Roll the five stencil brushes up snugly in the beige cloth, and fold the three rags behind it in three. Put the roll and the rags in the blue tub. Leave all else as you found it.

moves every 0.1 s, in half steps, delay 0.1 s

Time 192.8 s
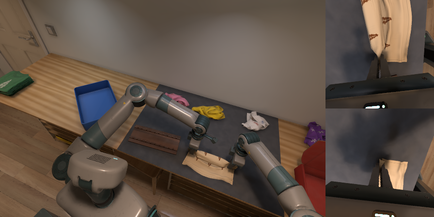C547 R600729353500600500461500408005e612651270 L550729374499600500460500408006e473647406

hold
hold
hold
hold
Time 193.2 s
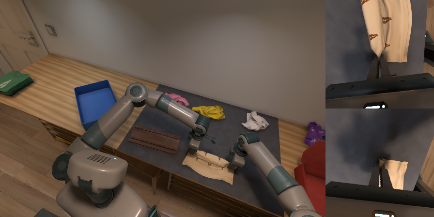C547 R600729353500600500461500408005e612651270 L550729374499600500460500408006e473646405

hold
R500494502 L498496502e500494496
R500486504 L498490504
R501480506 L499482506
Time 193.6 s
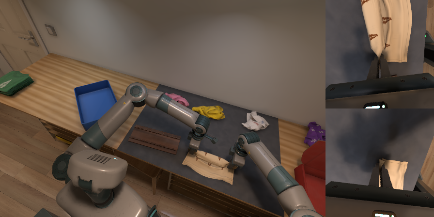C547 R600729353500600500461500408005e612651270 L551729374499600500460500408006e473646405

R501472506 L499474508
R503468510 L501468512
R504464515e494482515 L502464516
R508462519e492478521 L506462521
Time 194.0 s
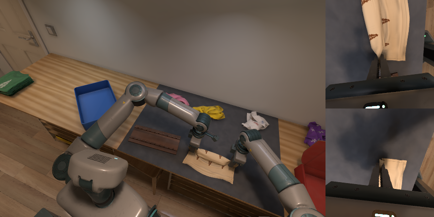C547 R601725355500600500461500408005e611650271 L551725376499600501460500408006e473644405

R510460523 L507460525
R511460525 L507460527
R513458528 L509458529
R511460527 L509460529
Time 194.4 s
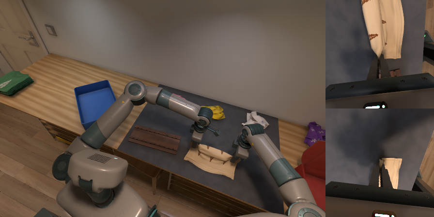C547 R603719359500600500461499408005e610646274 L553719380499600500460500408006e472643404

R511462527 L509462531
R511466529 L509466529
R513468530 L509470531
R513472532 L511472531e507498491
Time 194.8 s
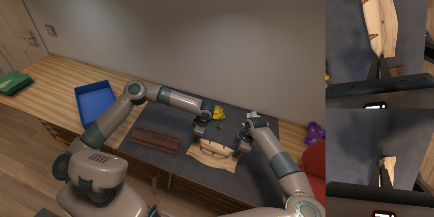C547 R605713364500600500461499408005e608644278 L555713385499600500460500408006e472642404

R512472534 L510474533e509498491
R514474534 L510474533e511502491
R515476532 L510476533e511504491
R513478532 L511478531e513504489
